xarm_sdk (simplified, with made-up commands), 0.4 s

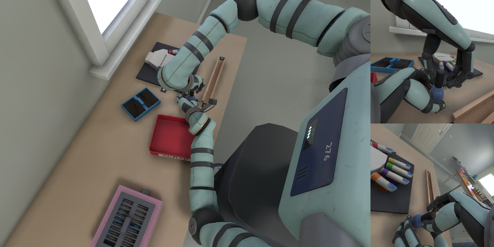R 414 -199 863, 0 0 -100, -49 -87 0, 22, tips 13 22 105, 20 57 106, 5 57 105. L 416 -193 822, 3 -78 -63, -100 -4 1, 38, tips 13 -14 104, 18 -65 106, 3 -65 105. Base. Camera 268 227 1513, 15 -40 -90, -90 -44 5
right.set_servo_cartesian([413.8, -199.2, 863.3, 179.9, -0.3, -29.3])
right.set_gripper_position(235)
right.move_thumb(12.8, 21.9, 104.5)
right.move_index(20.0, 57.0, 105.5)
right.move_middle(5.0, 56.7, 105.3)
left.set_servo_cartesian([416.0, -192.9, 822.1, 179.5, -51.0, -87.5])
left.set_gripper_position(405)
left.move_thumb(13.1, -13.7, 104.3)
left.move_index(17.5, -64.9, 105.6)
left.move_middle(3.1, -64.5, 105.2)
base.move(0.0, 0.0, 0.0)

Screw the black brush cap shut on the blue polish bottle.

right.set_servo_cartesian([413.8, -199.1, 863.3, 179.9, -0.3, -29.3])
right.set_gripper_position(234)
right.move_thumb(13.0, 21.2, 104.5)
right.move_index(19.8, 57.6, 105.3)
right.move_middle(5.1, 56.7, 105.3)
left.set_servo_cartesian([415.9, -193.0, 822.1, 179.5, -51.0, -87.5])
left.set_gripper_position(307)
left.move_thumb(13.1, -18.7, 104.3)
left.move_index(17.5, -58.9, 105.6)
left.move_middle(3.0, -59.5, 105.3)
base.move(0.2, 0.0, 0.0)
